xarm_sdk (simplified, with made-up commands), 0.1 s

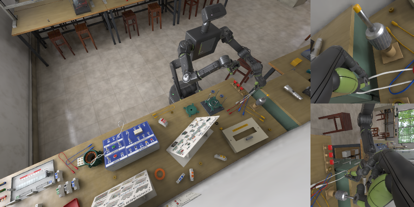R 475 -24 1155, 48 35 -80, -59 81 1, 9, tips 17 29 106, 18 65 107, 6 43 75, -10 41 66, -21 39 59. L 607 271 903, 9 1 -100, -97 -24 -9, 0, tips 15 -39 126, 17 -51 125, 6 -45 63, -10 -43 56, -22 -42 51. Base. Camera 919 -898 2018, -47 19 -86, 44 90 -4
right.set_servo_cartesian([475.4, -24.1, 1155.4, 179.4, 36.5, -144.5])
right.set_gripper_position(84)
right.move_thumb(17.4, 29.5, 106.1)
right.move_index(18.0, 64.6, 107.5)
right.move_middle(6.1, 43.2, 74.6)
right.move_ring(-9.9, 40.5, 66.0)
right.move_little(-20.9, 39.2, 59.5)
left.set_servo_cartesian([606.9, 271.2, 903.0, -174.8, -0.6, -76.0])
left.set_gripper_position(0)
left.move_thumb(14.9, -39.1, 125.6)
left.move_index(16.7, -50.5, 125.3)
left.move_middle(6.5, -45.1, 62.9)
left.move_ring(-9.8, -43.0, 55.9)
left.move_little(-21.7, -41.5, 50.9)
base.move(0.0, 0.0, 0.0)

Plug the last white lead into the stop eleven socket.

right.set_servo_cartesian([475.3, -24.4, 1155.4, 179.4, 36.4, -144.5])
right.set_gripper_position(85)
right.move_thumb(17.4, 29.3, 106.2)
right.move_index(17.9, 64.7, 107.5)
right.move_middle(6.0, 43.3, 74.7)
right.move_little(-20.6, 39.2, 59.6)
left.set_servo_cartesian([601.5, 274.8, 922.7, -173.1, -0.7, -76.0])
left.move_thumb(16.0, -55.2, 120.3)
left.move_index(18.5, -37.8, 120.7)
left.move_middle(6.5, -45.2, 62.9)
left.move_ring(-9.9, -43.3, 55.7)
left.move_little(-21.3, -41.3, 51.4)
base.move(0.1, 0.0, 0.0)
